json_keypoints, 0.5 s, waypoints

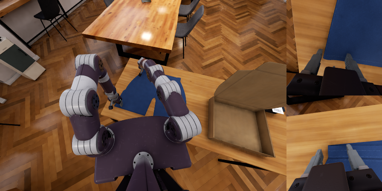R 705 -129 43, 46 -18 -87, -36 -93 1, 66. L 367 161 29, -1 0 -100, -43 -90 0, 64. Base. Camera 7 -9 840, 45 -7 -89, -14 -99 0
{"right": {"points": [650.4, -107.4, 147.1, 720.8, -89.3, 42.3, 689.4, -169.5, 42.8]}, "left": {"points": [368.7, 160.9, 149.4, 348.9, 123.2, 29.6, 385.2, 199.0, 29.2]}, "base": [0.0, 0.0, 0.000]}

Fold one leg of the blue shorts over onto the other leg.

{"right": {"points": [653.9, -107.9, 126.8, 724.7, -89.9, 22.3, 693.4, -170.1, 22.8]}, "left": {"points": [368.2, 160.8, 131.4, 348.9, 123.3, 11.5, 385.2, 199.0, 11.3]}, "base": [0.0, 0.2, 0.000]}
